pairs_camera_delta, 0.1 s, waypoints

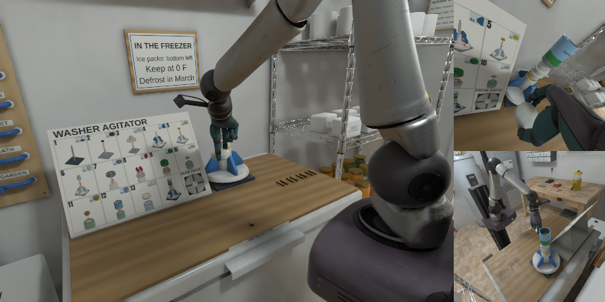R -20 3 776, 4 94 33, 12 -33 94, 50, tips 15 14 124, 24 79 125, 5 79 125, -10 41 57, -22 41 51. Base. Camera 432, -4 -94 -33

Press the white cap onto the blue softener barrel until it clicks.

position x=+0 y=-75 z=+10 rotation rx=+0.2 ry=+0.8 rz=+0.3 grip=-15 thumb thumb_x=+3 thumb_y=+34 thumb_z=-8 index index_x=-2 index_y=-17 index_z=-3 middle middle_x=+0 middle_y=-16 middle_z=-5 ring ring_x=+0 ring_y=+0 ring_z=+0 little little_x=+0 little_y=+0 little_z=+0 | base forward=-1 left=+0 turn_left=+0.0
